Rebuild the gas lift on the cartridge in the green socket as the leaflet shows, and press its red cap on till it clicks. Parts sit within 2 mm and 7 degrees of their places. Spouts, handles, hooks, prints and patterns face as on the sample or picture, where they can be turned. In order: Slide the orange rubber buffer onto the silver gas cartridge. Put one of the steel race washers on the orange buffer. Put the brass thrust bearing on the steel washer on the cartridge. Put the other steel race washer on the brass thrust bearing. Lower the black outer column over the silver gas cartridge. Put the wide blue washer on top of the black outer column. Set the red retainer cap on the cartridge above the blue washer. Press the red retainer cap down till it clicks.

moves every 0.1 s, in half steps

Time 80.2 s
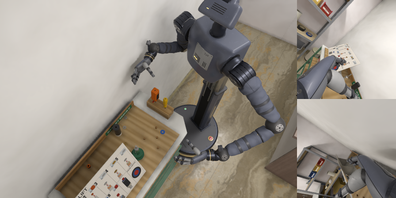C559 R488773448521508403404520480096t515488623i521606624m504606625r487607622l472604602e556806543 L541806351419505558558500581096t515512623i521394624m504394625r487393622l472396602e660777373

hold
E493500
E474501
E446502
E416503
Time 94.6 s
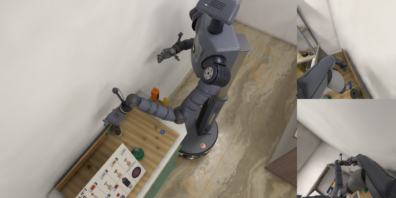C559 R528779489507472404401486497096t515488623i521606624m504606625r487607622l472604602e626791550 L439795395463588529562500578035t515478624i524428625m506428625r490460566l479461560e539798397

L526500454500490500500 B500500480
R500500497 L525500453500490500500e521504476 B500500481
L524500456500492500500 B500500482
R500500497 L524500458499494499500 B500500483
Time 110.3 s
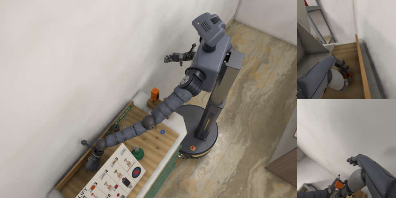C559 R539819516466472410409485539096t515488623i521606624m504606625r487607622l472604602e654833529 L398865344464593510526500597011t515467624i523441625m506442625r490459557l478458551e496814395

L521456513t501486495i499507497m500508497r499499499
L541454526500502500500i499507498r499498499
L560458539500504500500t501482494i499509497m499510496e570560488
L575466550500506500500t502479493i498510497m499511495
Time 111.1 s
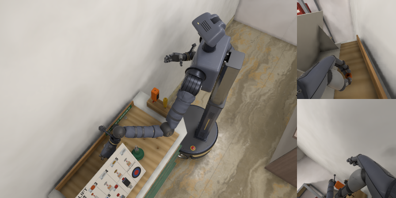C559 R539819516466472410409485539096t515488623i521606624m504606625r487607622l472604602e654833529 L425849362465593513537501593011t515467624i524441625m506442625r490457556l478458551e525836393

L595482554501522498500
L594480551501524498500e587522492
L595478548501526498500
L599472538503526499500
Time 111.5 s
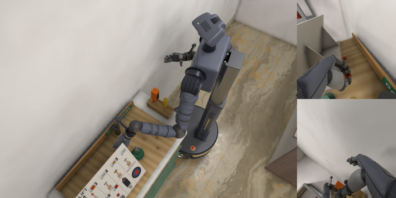C559 R539819516466472410409485539096t515488623i521606624m504606625r487607622l472604602e654833529 L443846372467593518550501587011t515467624i524442625m506442625r490457556l478458551e545841392

L599464528503524499500
L595454511500522500500
L590444491500520500500
L578438467501518498500
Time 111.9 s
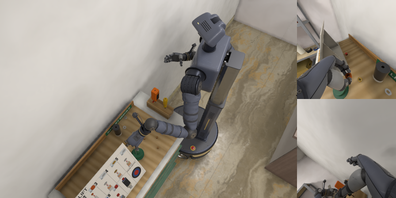C559 R539819516466472410409485539096t515488623i521606624m504606625r487607622l472604602e654833529 L467835376471593524565501576011t515467624i524442625m505442625r490457556l478458551e560841390

L569438442501514498500
L551444432503512499500
L536456433503508499500
L521478448500504500500t501479492m500511495e508482475
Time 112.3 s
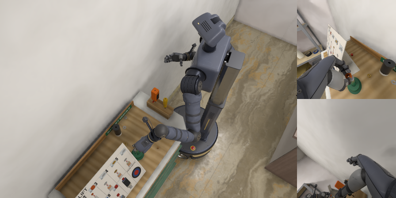C559 R539819516466472410409485539096t515488623i521606624m504606625r487607622l472604602e654833529 L478824365474593527571500570011t515467624i524442625m506442625r490457556l478458551e563836382

L510498470t500485495i498508497m500508497
L505506487t500484495
L502504496t500486495m500508496
Li499508497
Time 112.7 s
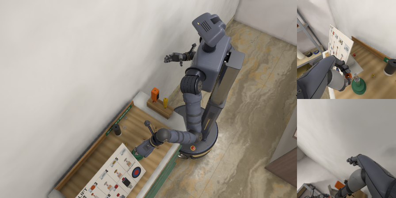C559 R539819516466472410409485539096t515488623i521606624m504606625r487607622l472604602e654833530 L481823359474593527572500569012t514468624i523441625m506441626r490457556l478458551e565835381

hold
hold
hold
hold
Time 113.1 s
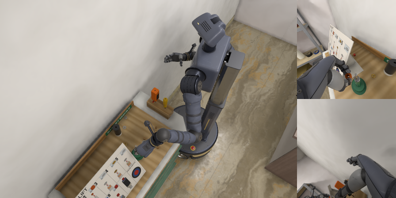C559 R539819516466472410409485539096t515488623i521606624m504606625r487607622l472604602e654833530 L481823359474593527572500569012t514469624i523442625m506442625r490457556l478458551e565835381

hold
hold
hold
hold
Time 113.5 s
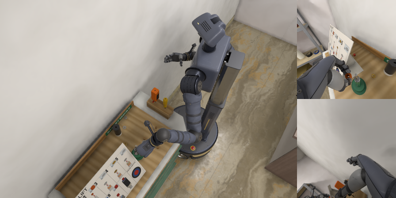C559 R539819516466472410409485539096t515488623i521606624m504606625r487607622l472604602e654833530 L481823359474593527572500569012t514469624i523442625m506442625r490457556l478458551e565835381

hold
hold
hold
hold
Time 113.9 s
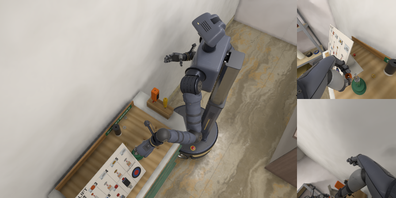C559 R539819516466472410409485539096t515488623i521606624m504606625r487607622l472604602e654833529 L481823359474593527572500569012t514469624i523442625m506442625r490457556l478458551e565835381

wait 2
R500496500
R500492500e500492500 L500502500t502484495e504496506
R500488500e500484500 Le507490509
R500484500e500480500 Le510488513
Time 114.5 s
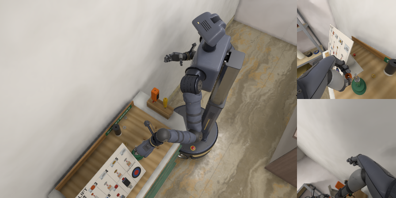C559 R539818516466472410409485539096t515488623i521606624m504606625r487607622l472604602e654831530 L480823359474593527572500569012t514469624i523442625m506442625r490457556l478458551e566834382

R500478500e500476500 Le509486515
R500472500e500472500 Le510482517
R500470500e500468500 Le514480519
R500466500e500466500 Le513476521
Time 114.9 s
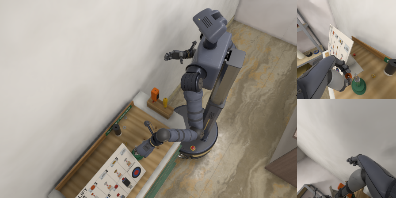C559 R539811516466472410409485539096t515488623i521606624m504606625r487607622l472604602e654825530 L480823359474593527572500569012t514469624i523442625m506442625r490457556l478458551e568830386

R502462501e500462500 Le514474523
R502460501e500460500 Le514472523
R500460500e500460500 Le514470523
R500458500e500460500 Le512470522
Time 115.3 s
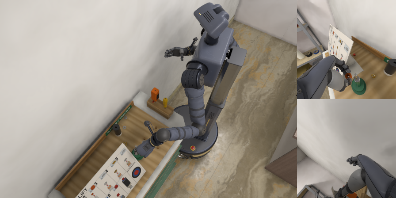C559 R539803516466472410409485539096t515488623i521606624m504606625r487607622l472604602e654817530 L481823359474593527572500569012t514469624i523442625m506442625r490457556l478458551e571824390

R500456500e500460500 Le512470522
R499456502e500460500 Le511470522
R499458502e500460500 Le509468521
R500460500e500460500 Le509468521
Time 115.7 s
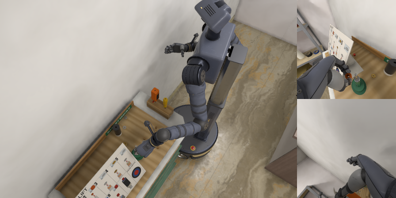C559 R539793516466472410409485539096t515488623i521606624m504606625r487607622l472604602e654808530 L481823359474593527572500569012t514469624i523442625m506442625r490457556l478458551e573817395

R500462500e500460500 Le509468521
R500464500e500460500 Le507466520
R500468500e499460497 Le508466518
R500472500e499466497 Le505470515
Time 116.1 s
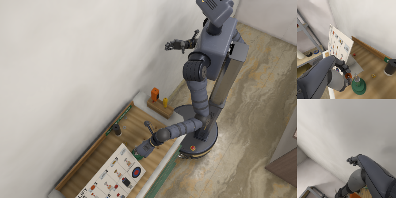C559 R539786516466472410409485539096t515488623i521606624m504606625r487607622l472604602e654799530 L481823359474593527572500569012t514469624i523442625m506442625r490457556l478458551e575810399

R500476500e499474497 Le504478512
R500478500e500480500 L500498500e501484507
R500484500e500486500 Le502488505
R500490500e500490500
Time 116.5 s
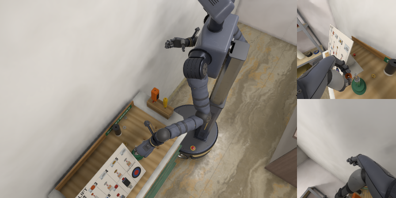C559 R539781516466472410409485539096t515488623i521606624m504606625r487607622l472604602e654795529 L480823359474593527572500569012t514469624i523442625m506442625r490457556l478458551e576806401

R500494500
hold
hold
hold
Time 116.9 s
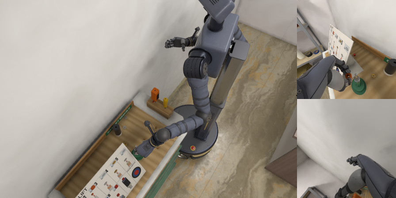C559 R539780516466472410409485539096t515488623i521606624m504606625r487607622l472604602e654794529 L481823359474593527572500569012t514469624i523442625m506442625r490457556l478458551e576805402

L501498503500494500500
L503498503500486500500
L504498506500478500500
L503498508500472500500
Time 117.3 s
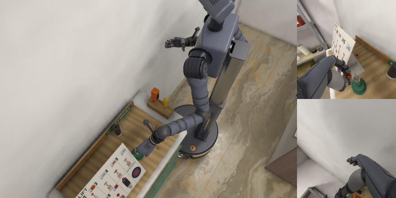C559 R539780516466472410409485539096t515488623i521606624m504606625r487607622l472604602e654794529 L481823359471593523563500578012t514469624i523442625m506442625r490457556l478458551e575807405

L503498510500468500500
L504498510500466500500t503484495
L504498510500466500500
L503498510500466500500
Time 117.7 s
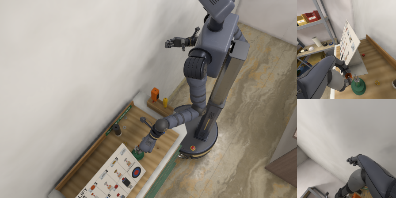C559 R539780516466472410409485539096t515488623i521606624m504606625r487607622l472604602e654794530 L482823361466593516544500590012t515469624i523442625m506442625r490457556l478458551e571810415

L503500508501466498500
L505500509500466500500
L504500510500468500500e483506530
L503498510500470500500e494502510
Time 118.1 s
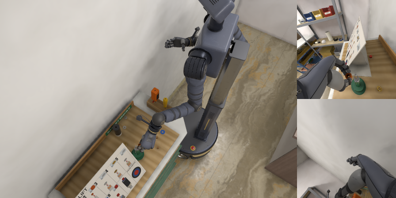C559 R539780516466472410409486539096t515488623i521606624m504606625r487607622l472604602e654794529 L482823363463593507517500599012t515469624i523442625m506442625r490457556l478458551e566812424

L502498505500476500500e498500499
L503500503500484500500e499498497
hold
hold
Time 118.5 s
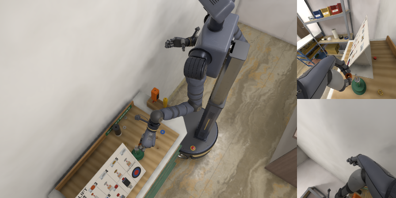C559 R539780516466472410409485539096t515488623i521606624m504606625r487607622l472604602e654794530 L483823363462593503507500600012t515469624i523442625m506442625r490457556l478458551e566812425

hold
L489500500
L480500501
R500500500 L474502500t501484495
